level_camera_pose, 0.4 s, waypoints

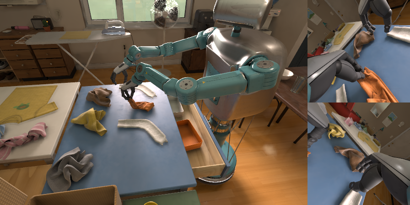R -223 585 940, -8 100 -3, -94 -9 -32, 45, tips 15 17 124, 21 77 125, 4 77 125. L -145 604 792, 3 100 0, 100 -3 0, 0, tips 14 -38 125, 22 -49 125, 5 -50 126. Base. Camera 785, 0 63 78, 100 -1 0
R444646485492600497406491468045t500500500i500500500m500500500 L464651448503600500600497500000t500500500i500500500m500500500 B500500500

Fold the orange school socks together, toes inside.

Ri500500499 L469648448503600500600497492000t506459477i496526485m500514492
